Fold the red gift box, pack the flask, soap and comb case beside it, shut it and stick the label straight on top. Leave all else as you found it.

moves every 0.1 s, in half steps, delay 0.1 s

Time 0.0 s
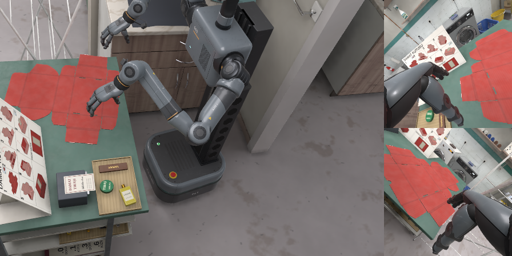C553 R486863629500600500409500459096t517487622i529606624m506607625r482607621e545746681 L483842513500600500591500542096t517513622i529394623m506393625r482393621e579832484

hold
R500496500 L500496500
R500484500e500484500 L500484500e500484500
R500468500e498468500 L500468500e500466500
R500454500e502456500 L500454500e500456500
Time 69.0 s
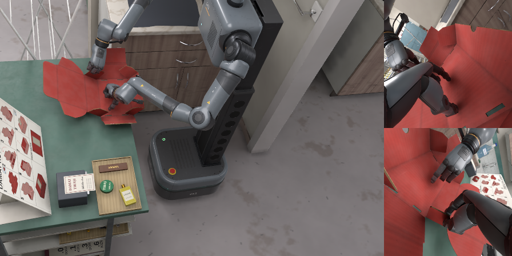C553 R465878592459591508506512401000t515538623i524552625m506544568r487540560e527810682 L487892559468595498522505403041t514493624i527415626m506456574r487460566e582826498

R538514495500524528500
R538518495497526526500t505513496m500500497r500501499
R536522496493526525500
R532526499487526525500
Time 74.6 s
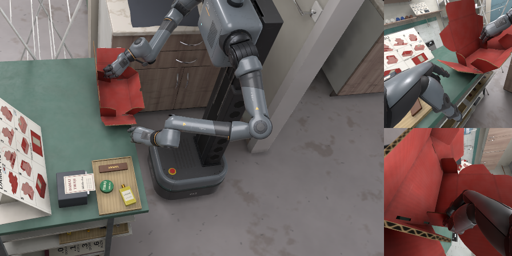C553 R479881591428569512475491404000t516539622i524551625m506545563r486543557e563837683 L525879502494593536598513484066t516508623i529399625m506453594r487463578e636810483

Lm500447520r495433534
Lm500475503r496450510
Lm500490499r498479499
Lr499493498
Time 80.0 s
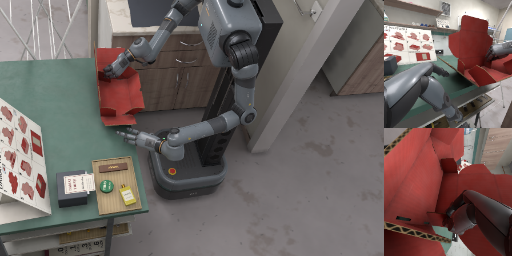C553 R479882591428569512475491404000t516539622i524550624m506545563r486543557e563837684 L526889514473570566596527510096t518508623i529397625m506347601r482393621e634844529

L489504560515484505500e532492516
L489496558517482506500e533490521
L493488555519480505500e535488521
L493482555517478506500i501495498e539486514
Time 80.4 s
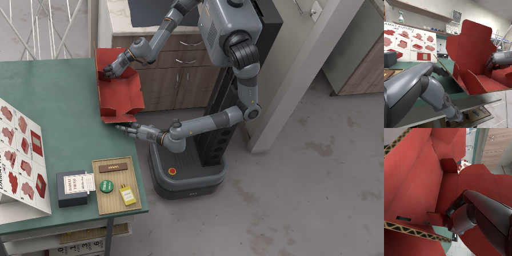C553 R479881591428569512475491404000t516539622i524550624m506545563r486543557e563837683 L523889528459559570591530529096t518508623i529397625m506347601r482393621e642842535

L492480557515478505500i501494498e536486519
L492478557512478502500e533486521
L492478552510480502500i501495498e527488525
L495486532506488502500i500496498e515494518
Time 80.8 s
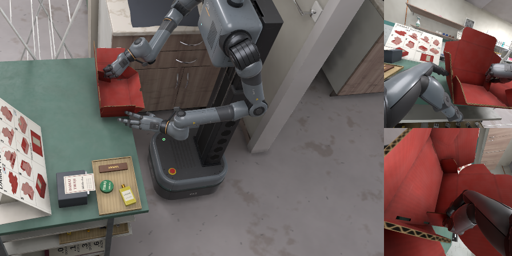C553 R479882591428569512475491404000t516539622i524550624m506545563r486543557e563837684 L522884540446551567584529546096t518508623i529392623m506347601r482393621e649839540

L496494511i500499499
hold
hold
Li500496498
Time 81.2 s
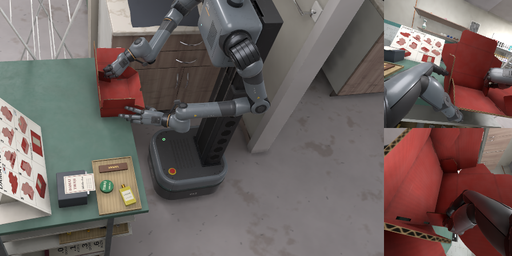C553 R479882591428569512475491404000t516539622i524550624m506545563r486543557e563837684 L521882542443549566582529550096t518508623i529394623m506347601r482393621e650838541

L497502501i501494498
R497520503
R497526503
R494530504 Li500502501
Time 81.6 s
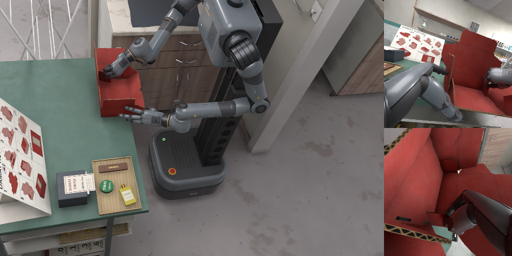C553 R479882591428569512475491404000t516538622i524550624m506545563r486543557e563837683 L521882543443549566582529549096t518508623i530389621m506347601r482393621e650838541

R494532504t504527488i498473484 Li499507503
R494530504 Li499505502
R493532506 Li499506502
R492532505 Lt500501499i499507502
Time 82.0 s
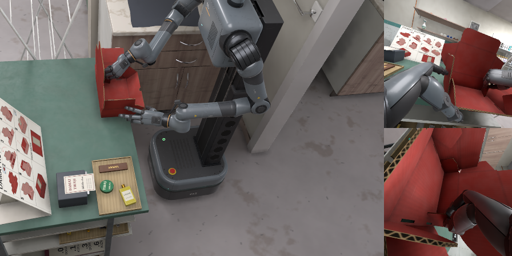C553 R479883591428568512475490404000t513539622i524550624m506545563r486543557e564838683 L522882542443549566582529549096t518508623i529393623m506347601r482393621e650838541

R492534505 Li499506502
R492534505 Li500502500
R492534505 Li501494498
Lt499501500i501494498
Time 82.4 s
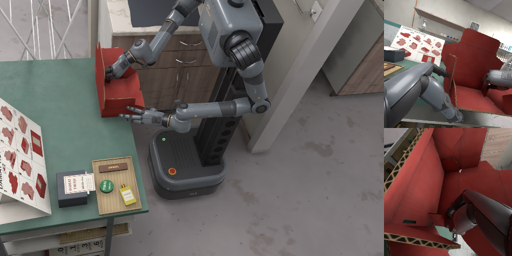C553 R479883591428568512475490404000t512539622i524550624m506545563r486543557e564838682 L522882542443549566582529550096t518509622i528400625m506347601r482393621e650838541

hold
Lt500501500i501495498
R492534505 Li501495498
R492536505 L489508502500496500500i501495498
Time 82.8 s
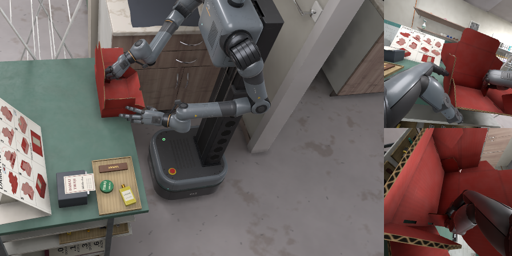C553 R479884591428568512475490404000t512539622i524550624m506545563r486543557e564838682 L522882543443549566582529549096t517510622i529395624m506347601r482393621e650838541

R492538505 L484514509500490500500i501495498e498500510
L474512507501488498500e493504502
L463506501i500499499e483510489
L455500494i500502501e474514484
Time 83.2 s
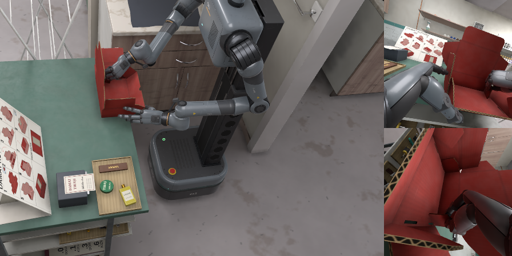C553 R480884591428568511475490404000t511539622i524550624m506545563r486543557e565838682 L519883544439549562579529555096t518510622i529390622m506347601r482393621e649839542

R490538505 L454500492498498499500t499504499i500504502e471514487
L455498494e471512492
R491538507 L456496497i500503501e472512494
L467498498e480508497
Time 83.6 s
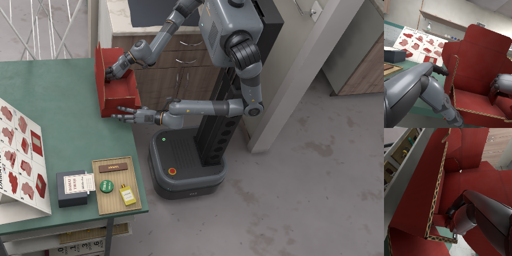C553 R480884590428568512475490404000t510539622i524550624m506545563r486543557e565838682 L510882542438549561578530555096t517516620i529395624m506347601r482393621e642842538

hold
Li500501500
R491538507
hold
L483500500
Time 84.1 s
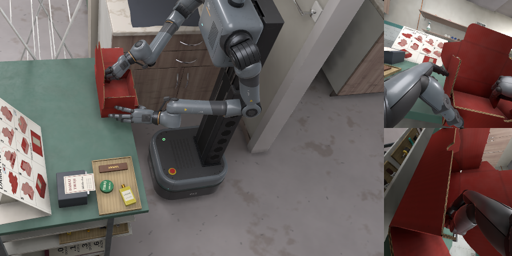C553 R480885590428568511475489404000t510539622i524550624m506545563r486543557e565838682 L509882542438549561578530555096t516516620i529396624m506347601r482393621e641842538

L475496499e484506503
L473496499501502498500e484506496
R492538505 L481498499e492504493
L487498502e496502494
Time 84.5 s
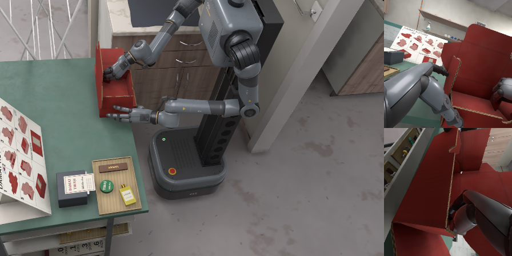C553 R479885590428568511475490404000t509539622i524550624m506545563r486543557e565839682 L506881541439549561578529555096t516516620i529396624m506347601r482393621e639843537

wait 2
L490502503
hold
R495538507
R497540508
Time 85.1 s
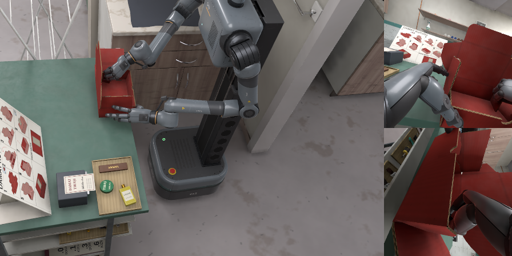C553 R479885590428568512475490404000t509539622i524549624m506545563r486543557e565839681 L506881541439550561578529555096t515516620i529396624m506347601r482393621e639843537

R499540508
R502540507
hold
R504538506
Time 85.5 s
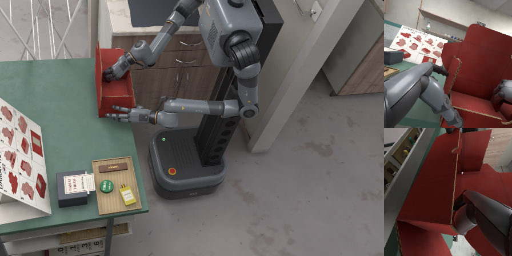C553 R480886591427568512475490404000t507539621i524549624m506545563r486543557e566839682 L506881541439550561578529555096t515516620i529396624m506347601r482393621e639843537

R504536506
R503538503
hold
hold
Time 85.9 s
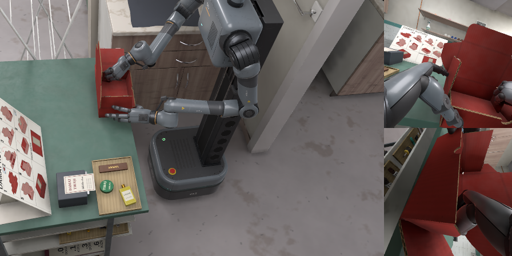C553 R480886591427568512475490404000t507538621i524548624m506545563r486543557e566839681 L506881541439550561578529555096t515516620i529396624m506347601r482393621e639843537

L492498499
L491496497
L488496498
L486496497e492502493
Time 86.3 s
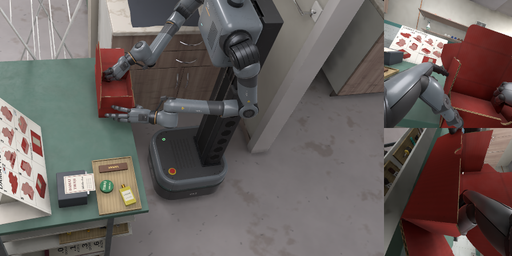C553 R480887591428568512475490404000t506538622i524548623m506545563r486543557e566839681 L505880541439550561578529555096t515517620i529396624m506347601r482393621e638843537

L482496498e491502490
L482496498e489502494
Le494502498
hold
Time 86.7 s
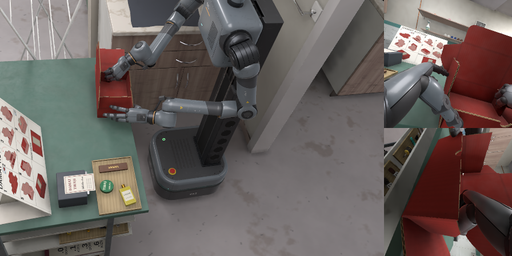C553 R480887591428568512475490404000t506538622i524548623m506545563r486543557e566839681 L503879540439550562579529555096t515518620i529396624m506347601r482393621e637844535

hold
hold
L486502510499510502500
L479506516499520502500
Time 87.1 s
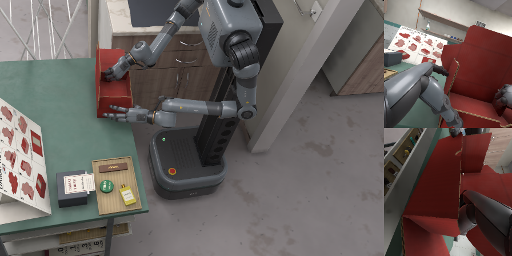C553 R480887591428568512475490404000t506538622i524548623m506545563r486543557e566839681 L503879541440549563580530553096t515518620i529396624m506347601r482393621e636843532

L480510518498522499500i500502501
L485512518498516499500i499505502
L489510519498510499500i499505502
Lt500499500
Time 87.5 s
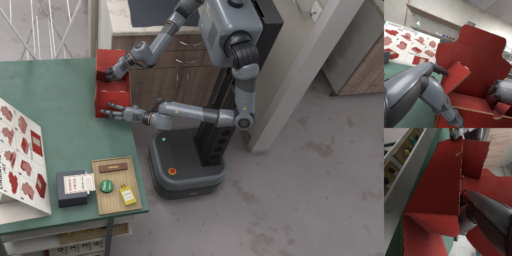C553 R480887591427568512475490404000t506538622i524548623m506545563r486543557e566839681 L501880543446549568584532544096t516516620i529393623m506347601r482393621e632841518

L491506512i499506502
hold
R502534505 L492506510497506497500
R502534505502500494500 L488504510487512495500
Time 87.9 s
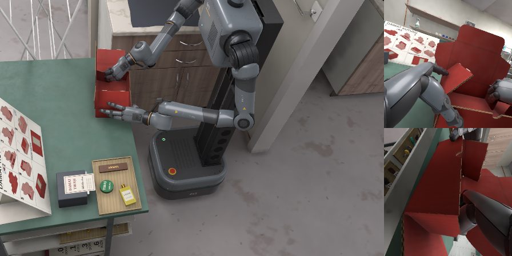C553 R480887591428568512475490404000t506538622i524548623m506545563r486543557e566839681 L501880543446550568584532544096t516516620i529394623m506347601r482393621e632841518

L486504510477518494500
L486506510471520492500t500501500i500501500
L488508509471518492500
R503532503 L490510509469516491500t500499500
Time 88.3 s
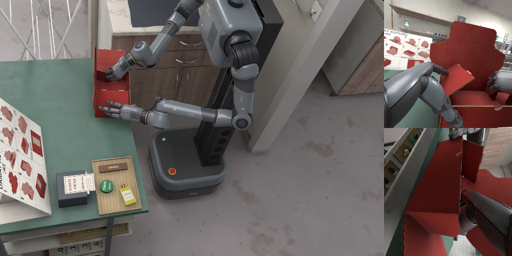C553 R480887591427568512474490404000t506538622i524548623m506545563r486543557e567839681 L500880543455563563589535529096t517517620i529391622m506347601r482393621e629842519

L491510507470516489500i499505502
L492512505471516487500
L492514504468516488500i499505502
L492514504468516488500i499505502
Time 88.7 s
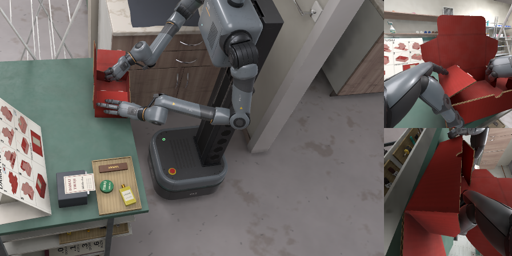C553 R480887591428568512474490404000t506538622i524548623m506545563r486543557e567839681 L500881543464578551593535513096t517517619i529391622m506347601r482393621e627843520

L492514504473516488500
L494514504483512489500
L495512502492506493500i499506502
Li499509503
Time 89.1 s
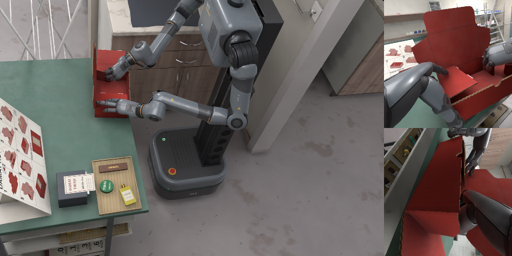C553 R480887591428568512474490404000t506538622i524547623m506545563r486543557e567839681 L500882542469585542595532503096t517516620i529390622m506347601r482393621e625843519

Lm500501501
Li499505502m500502502r499491497
L496512505i499505502m500503503r499488495
Lm500503504r499488495
Lm500504505r499488494
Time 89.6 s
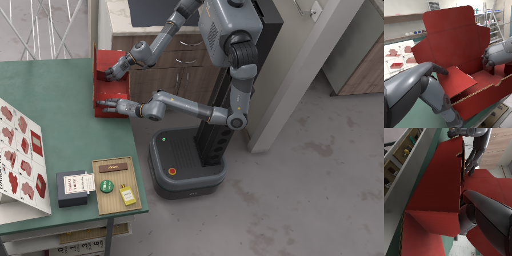C553 R480887591428568512474490404000t506538622i524547623m506545563r486543557e567839681 L500882542469586542595532503096t516516620i529390622m506350604r481384618e625843519

Li499507502m500502502r499488493
Lm500497497r499489493
Li499505502m500495495r499489492
Lm500495495r499490491
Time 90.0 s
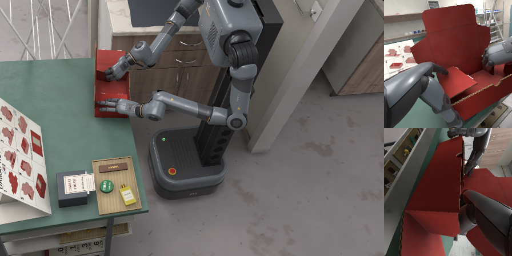C553 R480887591428568512474490404000t506538622i524547623m506545563r486543557e567839681 L499882542470586542595532503096t516517619i529390622m506351606r480370610e625843519

Lm500493491r499490491
hold
Li499509503m500497495r499495495
Li499510504m500497496r500497497
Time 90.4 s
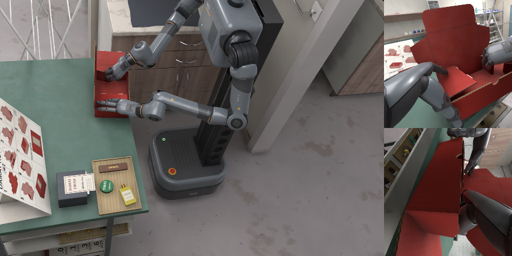C553 R480887591427568512474490404000t506538622i524547623m506545563r486543557e567839681 L500882542470586542595532503096t516519618i530389622m506347601r478359600e625843519

hold
Li499507503m500499500
L496508501491504495500i499508503m500501502
L499504497476508496500i499509503m500502502
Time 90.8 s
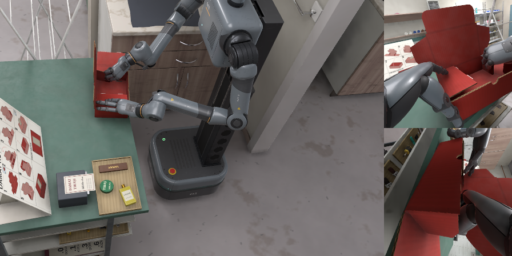C553 R480887591427568512474490404000t506538622i524547623m506545563r486543557e567839681 L500882542470586541595532502096t516518619i530390622m506347602r478356597e625843519

L501502496466510494500i499506502m500500499
L504504495462510493500i499508503m500498498
L506506494462510493500i499506502m500498498
L508506495462510493500
